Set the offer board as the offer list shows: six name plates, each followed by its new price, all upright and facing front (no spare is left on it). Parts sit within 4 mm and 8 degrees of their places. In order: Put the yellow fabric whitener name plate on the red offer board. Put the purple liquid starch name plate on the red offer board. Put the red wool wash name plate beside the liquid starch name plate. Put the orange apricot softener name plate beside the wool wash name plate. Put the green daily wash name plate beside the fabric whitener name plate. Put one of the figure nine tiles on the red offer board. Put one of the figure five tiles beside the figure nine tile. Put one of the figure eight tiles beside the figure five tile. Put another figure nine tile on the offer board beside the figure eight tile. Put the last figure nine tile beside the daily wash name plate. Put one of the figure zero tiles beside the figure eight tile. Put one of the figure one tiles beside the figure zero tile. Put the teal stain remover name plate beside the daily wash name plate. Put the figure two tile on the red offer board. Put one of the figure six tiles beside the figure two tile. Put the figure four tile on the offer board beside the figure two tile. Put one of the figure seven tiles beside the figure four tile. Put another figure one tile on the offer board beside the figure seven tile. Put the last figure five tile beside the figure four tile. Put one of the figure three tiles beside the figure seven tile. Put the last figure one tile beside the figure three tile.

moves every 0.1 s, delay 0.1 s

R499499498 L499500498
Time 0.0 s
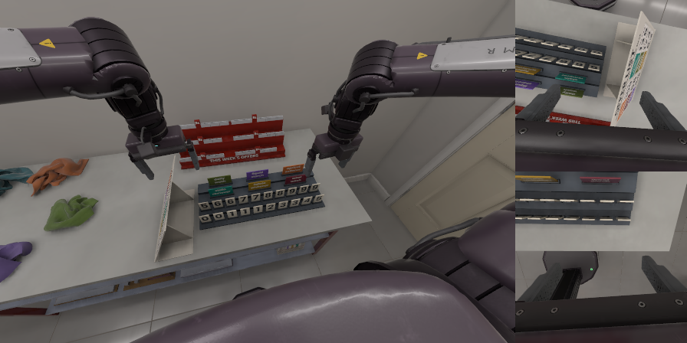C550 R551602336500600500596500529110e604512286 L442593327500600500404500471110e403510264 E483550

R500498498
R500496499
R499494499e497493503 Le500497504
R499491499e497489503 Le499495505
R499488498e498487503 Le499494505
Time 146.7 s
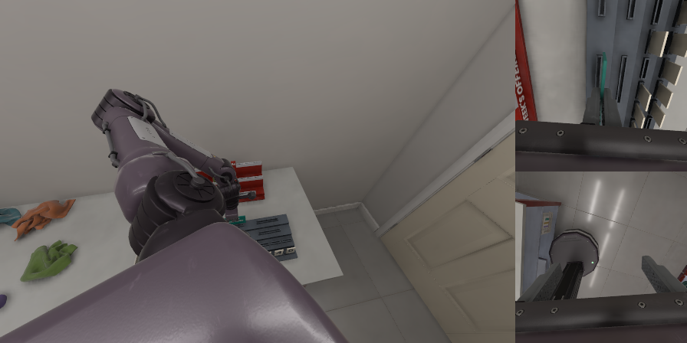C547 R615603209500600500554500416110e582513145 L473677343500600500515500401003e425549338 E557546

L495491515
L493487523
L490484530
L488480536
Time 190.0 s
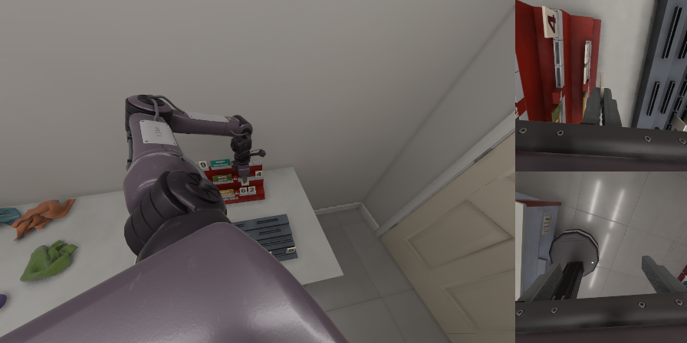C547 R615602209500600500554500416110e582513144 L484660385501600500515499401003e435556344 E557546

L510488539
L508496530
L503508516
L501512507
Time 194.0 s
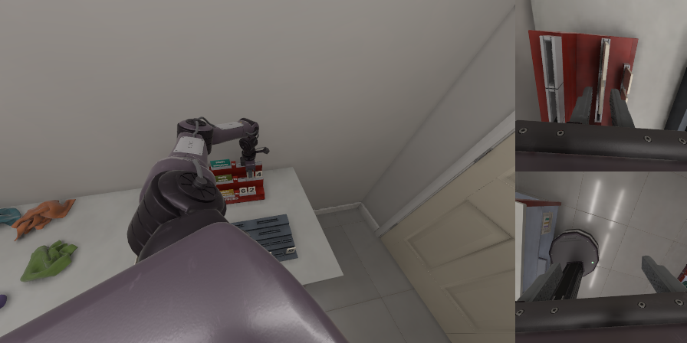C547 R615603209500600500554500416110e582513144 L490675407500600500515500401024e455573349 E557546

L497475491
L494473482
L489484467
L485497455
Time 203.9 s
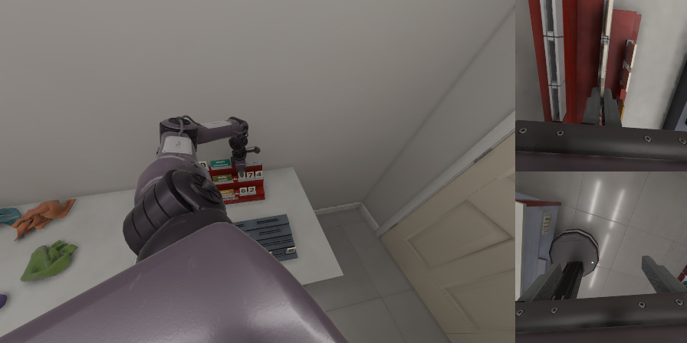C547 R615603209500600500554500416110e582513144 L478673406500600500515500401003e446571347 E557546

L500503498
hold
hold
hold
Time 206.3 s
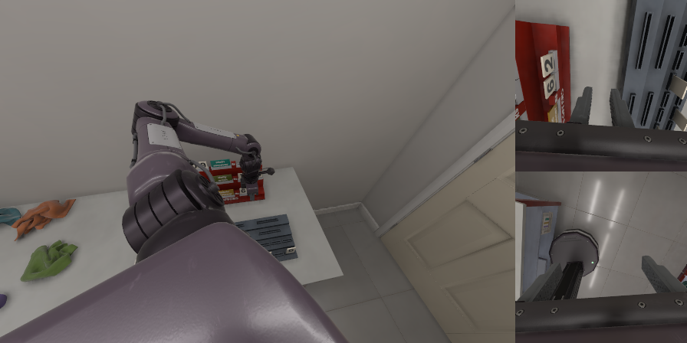C547 R615603209500600500554500416110e582513144 L494670366500600500514500401024e436559345 E557546

L518510451
L518510451
L518511451e513522503
L518511451
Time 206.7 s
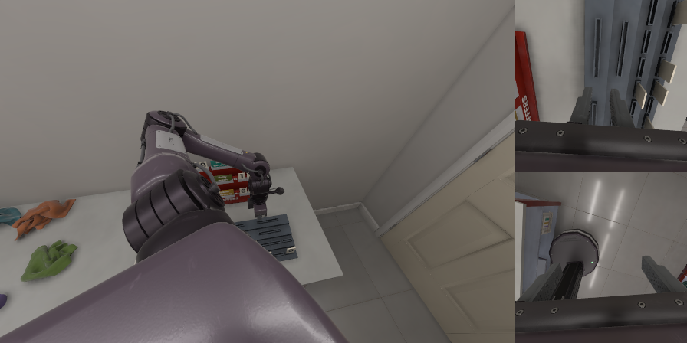C547 R615603209500600500554500416110e582513145 L502675344500600500514500401024e439566345 E557546

L518510452
L515509455
L514508462
L510506471
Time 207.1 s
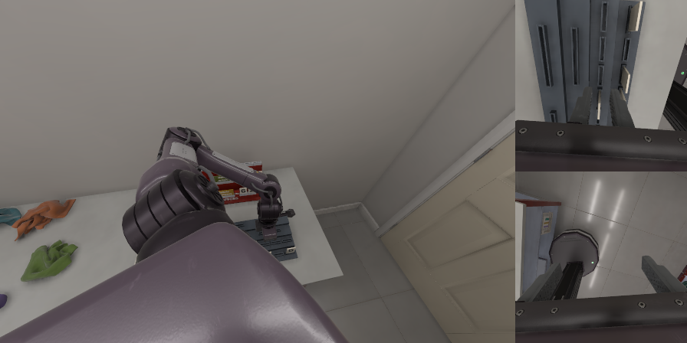C547 R615603209500600500554500416110e582513145 L510680323500600500514500401024e446578345 E557546

L507504479
L504503486
L502502491
hold
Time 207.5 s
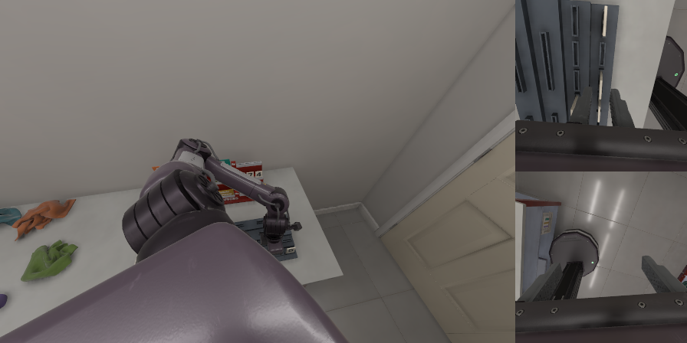C547 R615603209500600500554500416110e582513145 L513683313500600500514500401024e451586344 E557546

hold
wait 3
L499500500
L499501501
hold
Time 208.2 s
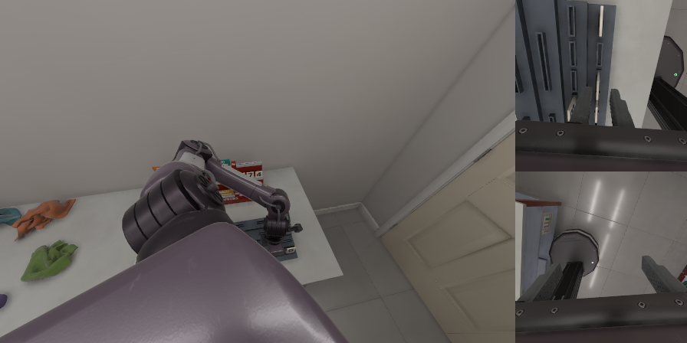C547 R615603209500600500554500416110e582513145 L514683312500600500514500401024e451586344 E557546

hold
L499499499
B501500500
B507497500
B519493500
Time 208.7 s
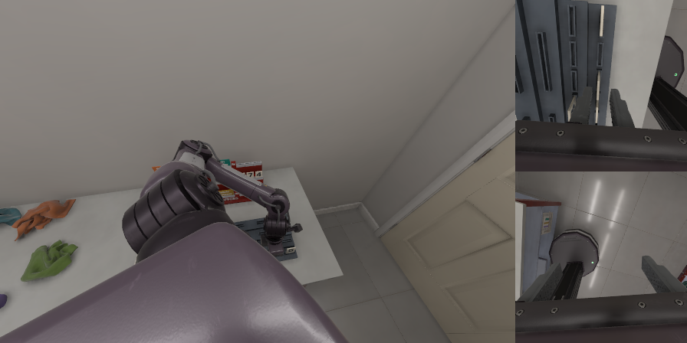C547 R615603209500600500554500416110e582513145 L514683312500600500514500401024e451586344 E557546

B530489500
L505501501500500500500 B536487500
B536487500
B532489500
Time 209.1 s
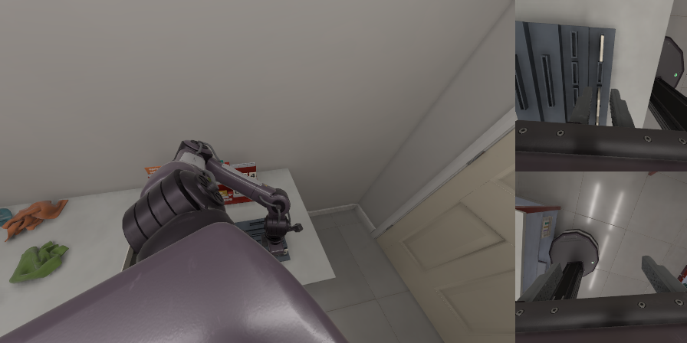C547 R616603209500600500554500416110e584513146 L515683313501600500514500401024e453586344 E557546

B521492500
B509497500
hold
hold
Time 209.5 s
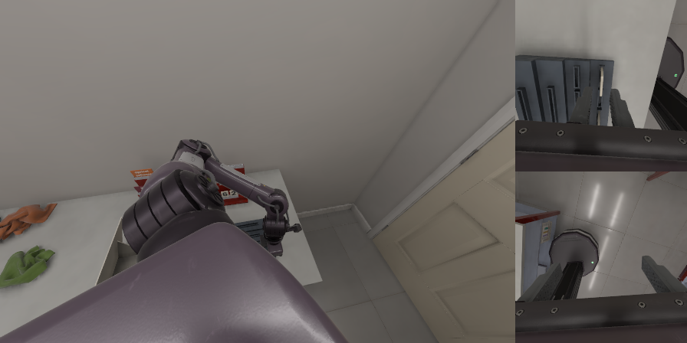C547 R613604209499600500554500416110e578513143 L512683312500600500514500401024e447585343 E557546

L499500501
hold
hold
hold
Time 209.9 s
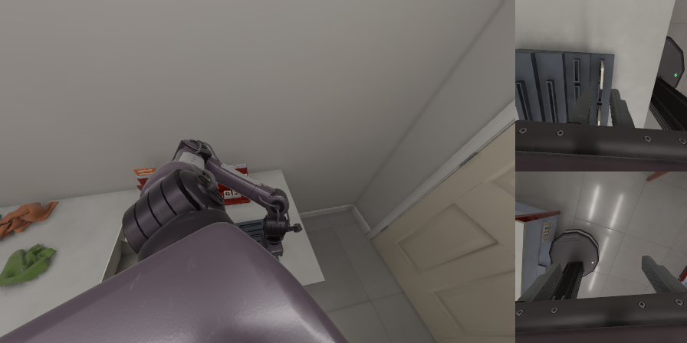C547 R615602209500600500554500416110e584513145 L514683313501600500514500401024e453586344 E557546

hold
hold
hold
L498508499500499500500
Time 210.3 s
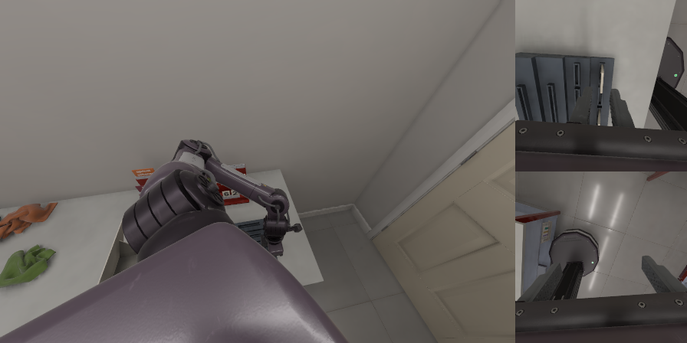C547 R615603209500600500554500416110e581513144 L513683312500600500514500401024e450586344 E557546

L499515499500497500500
L500513500
L499508500
L499504499
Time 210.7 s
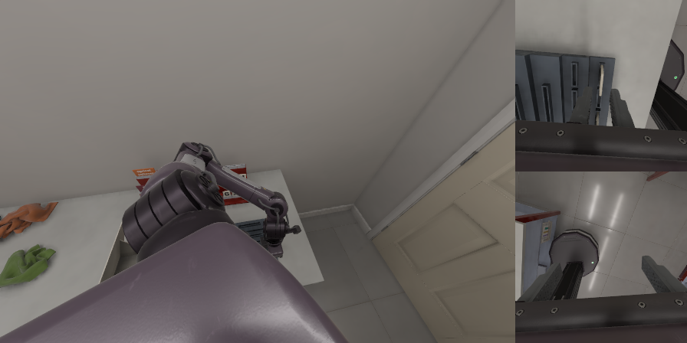C547 R615603209500600500554500416110e582513145 L514687312500600500517500401024e451588343 E557546

L499501499500500500500
L499499499
hold
hold
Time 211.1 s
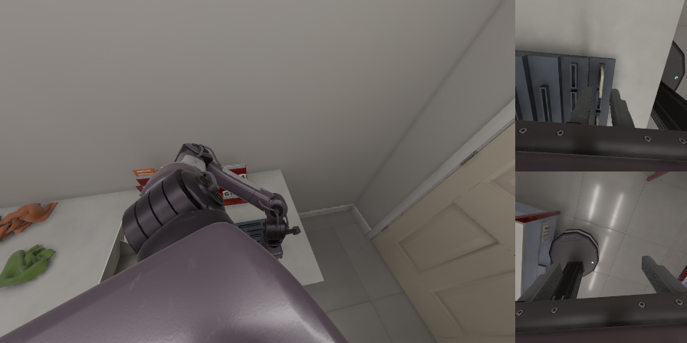C547 R615603209500600500554500416110e582513145 L513689312500600500517500401024e451588343 E557546

hold
L500512500
L500523500
L499523500
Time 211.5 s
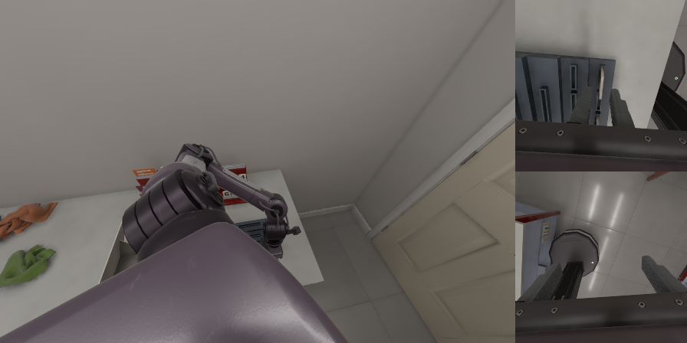C547 R615603209500600500554500416110e582513145 L514691312500600500517500401024e452589342 E557546

L499516500
L499508500
L499502499
hold
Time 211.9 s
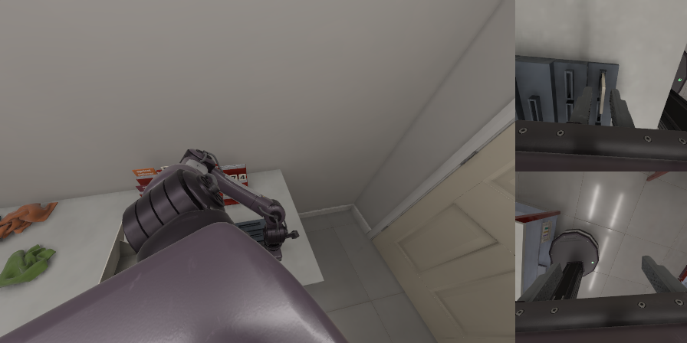C547 R615603209500600500554500416110e582513145 L514699312500600500517500401024e453592341 E557546

hold
L500499500500500500476
hold
hold
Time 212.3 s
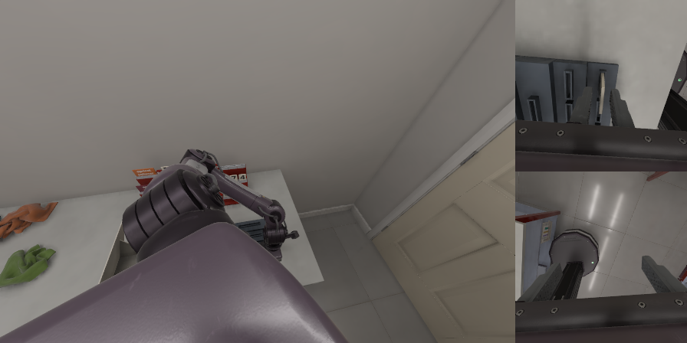C547 R615603209500600500554500416110e582513145 L514699312500600500517500401024e453593341 E557546

L499500499
hold
hold
hold
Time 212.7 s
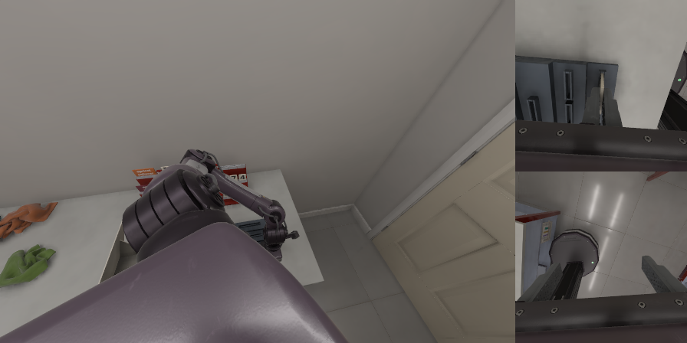C547 R615603209500600500554500416110e582513145 L514699312500600500517500401003e453593341 E557546

hold
L499498500
L499491500
L499483501
L497476507
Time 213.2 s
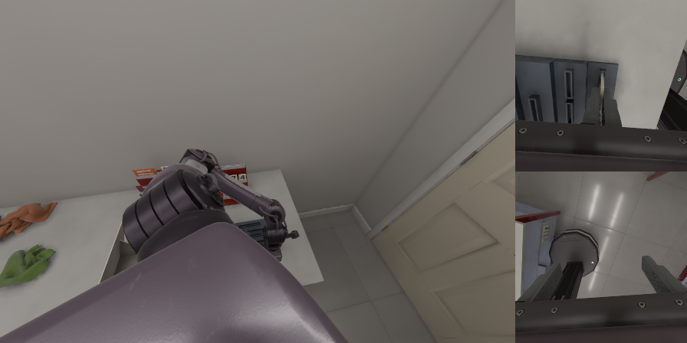C547 R615603209500600500554500416110e582513145 L514697312500600500517500401003e452592341 E557546

L493472515
L489474527
L485478538
L484480543
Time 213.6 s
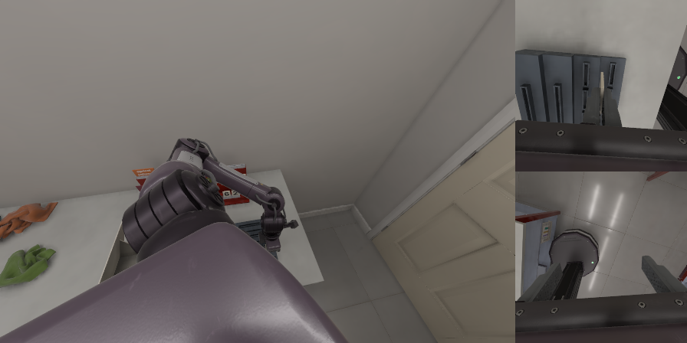C547 R615603209500600500554500416110e582513145 L511686320500600500517500401003e448583344 E557546

L483481544
L484481544
L484481543500501500500
L484481544
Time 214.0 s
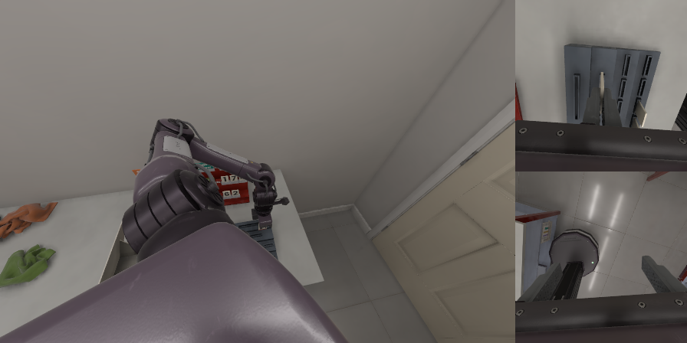C547 R615603209500600500554500416110e582513145 L504677339500600500517500401003e441569346 E557546

L483482543
L483481543
L484481543
L484481544
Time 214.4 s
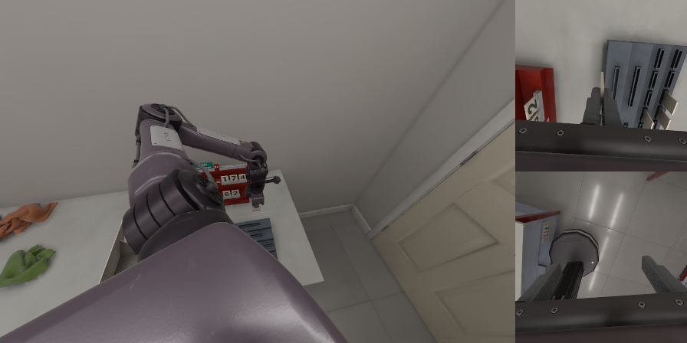C547 R615603209500600500554500416110e582513145 L497669359500600500516500401003e436559345 E557546

L483481543
L483481543501501500500
L484481543
L484481543
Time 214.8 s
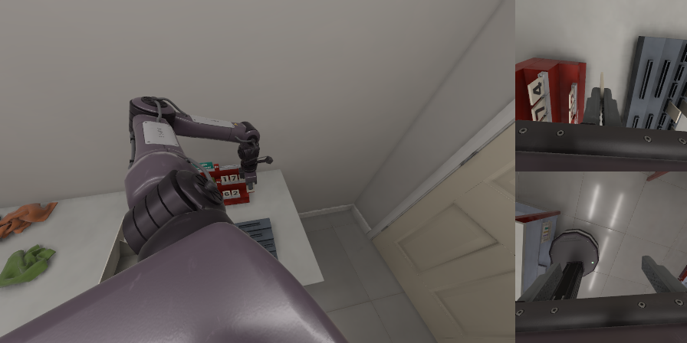C547 R615603209500600500554500416110e582513144 L490661379500600500515500401003e435555344 E557546

L484480543
L483481542
L484481542
L486483538
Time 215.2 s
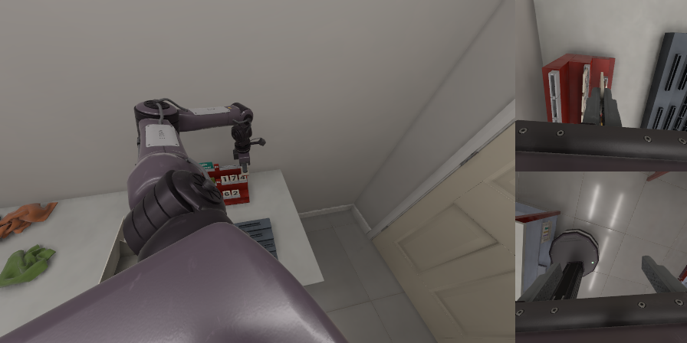C547 R615603209500600500554500416110e582513144 L483653399501600500515500401003e438559346 E557546

L487486532
L490493524
L493498516e521505507
L496502508e515500506
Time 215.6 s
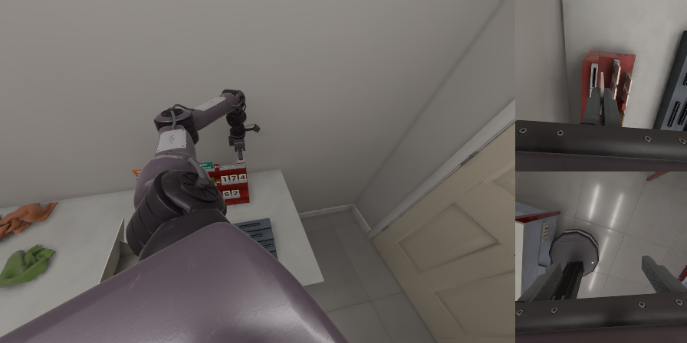C547 R615603209500600500554500416110e582513144 L478647413501600500515500401003e447565349 E557546

L498503503
L499503499
hold
L499499498
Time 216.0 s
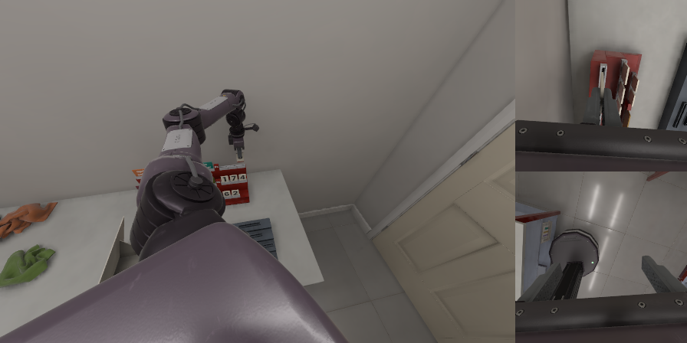C547 R615603209500600500554500416110e582513144 L477649417500600500515500401003e450565350 E557546

hold
hold
L500499498500501500500
L500502497
L501507496500500500500
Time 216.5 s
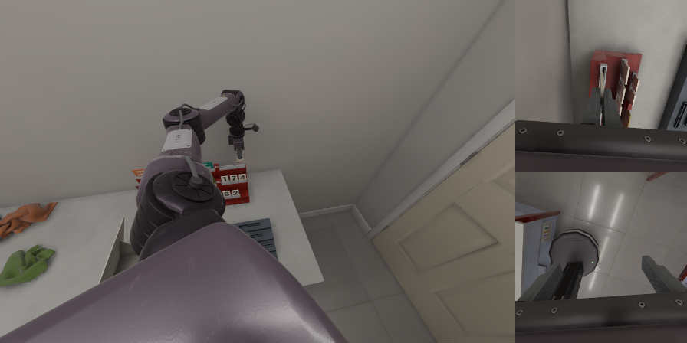C547 R615603209500600500554500416110e582513144 L477649417500600500515500401003e451565350 E557546

L502510496
L501510497
L500510498
L500510498
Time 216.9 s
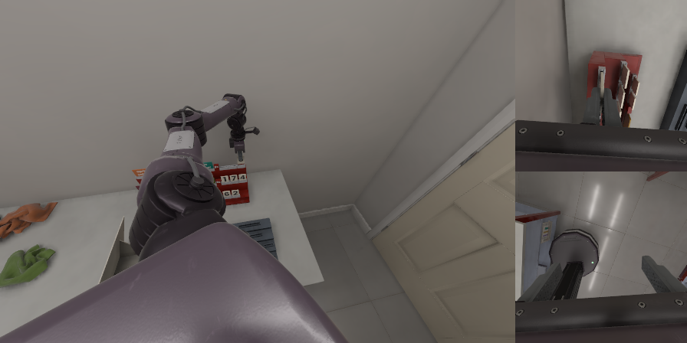C547 R615603209500600500554500416110e582513144 L478653416500600500514500401003e451567350 E557546

L500509498
L500507498
L500504498
hold
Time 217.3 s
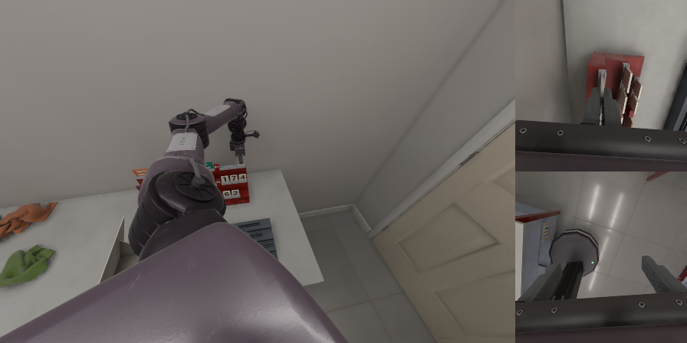C547 R615603209500600500554500416110e582513144 L478658416500600500515500401003e453569350 E557546

hold
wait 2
L500499498500500500521
hold
hold
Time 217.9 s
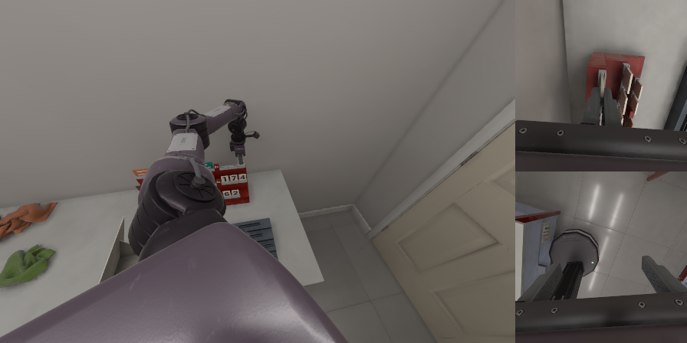C547 R615603209500600500554500416110e582513144 L478658416500600500514500401003e453569350 E557546

hold
L499499498
hold
L499494498
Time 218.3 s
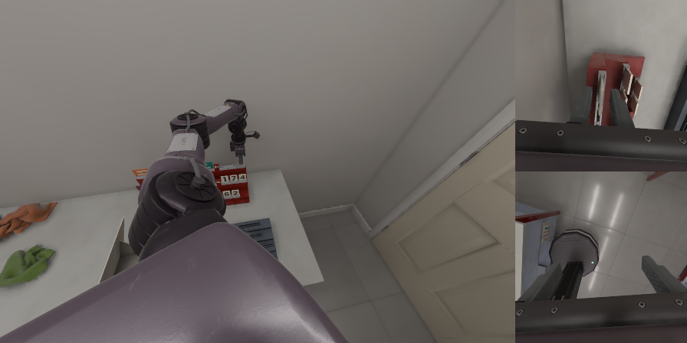C547 R615603209500600500554500416110e582513144 L478658416500600500514500401024e453569350 E557546

L499487498
L499479493
L499473486
L498480475
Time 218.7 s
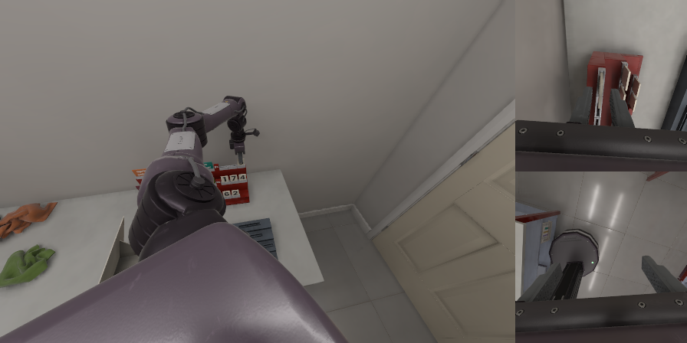C547 R615603209500600500554500416110e582513144 L478653415500600500514500401024e450566349 E557546

L498495463
L498507454
L499513450
L499516450500499499500
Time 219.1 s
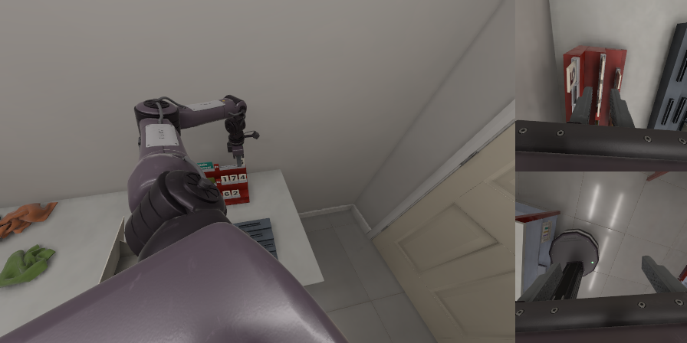C547 R615603209500600500554500416110e582513144 L477650401499600500515500401024e436556345 E557546

L499517451
L499517451
L498517451
L498517451
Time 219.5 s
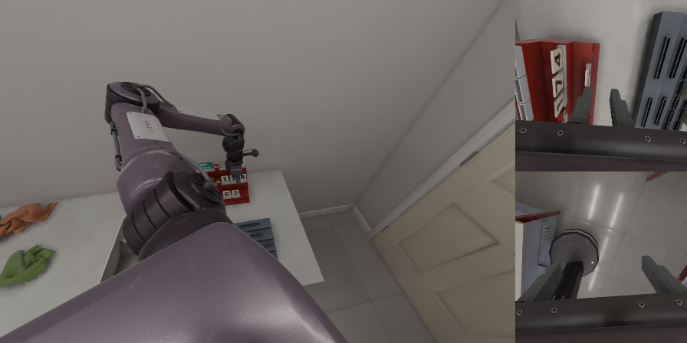C547 R615603209500600500554500416110e582513145 L477657382500600500515500401024e430546340 E557546

L498517452
L498516452
L498516452
L498517453500499500500
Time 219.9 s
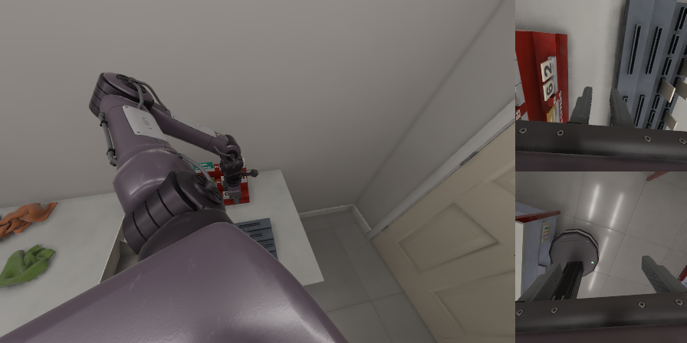C547 R615603209500600500554500416110e582513145 L476666359500600500515500401024e428542339 E557546

L498517452
L498517452
L498517452
L498517452
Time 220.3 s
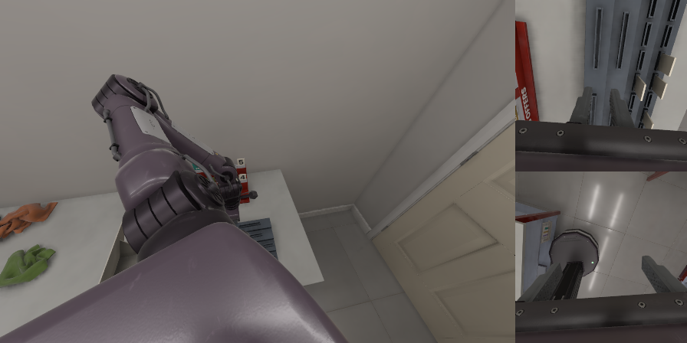C547 R615603209500600500554500416110e582513145 L475674338500600500516500401024e429544340 E557546

L498517452
L498516455
L498514460
L498513467499499500500
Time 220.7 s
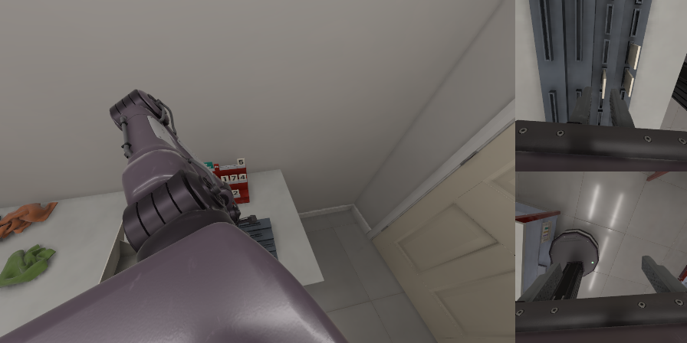C547 R615603209500600500554500416110e582513145 L474681319500600500516500401024e432553343 E557546

L498512476
L499511485
L499509493
L499506497
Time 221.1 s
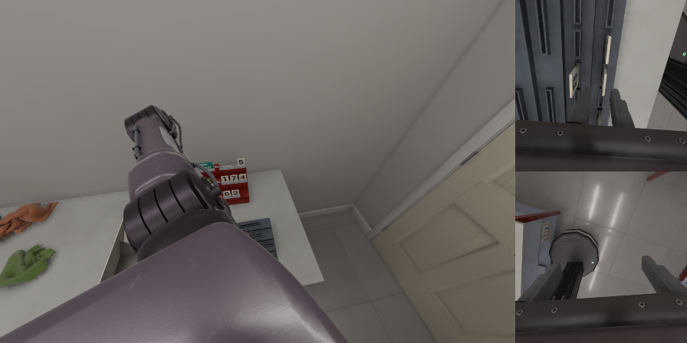C547 R615603209500600500554500416110e582513145 L474687306500600500517500402024e434562343 E557546

hold
hold
hold
L500511499
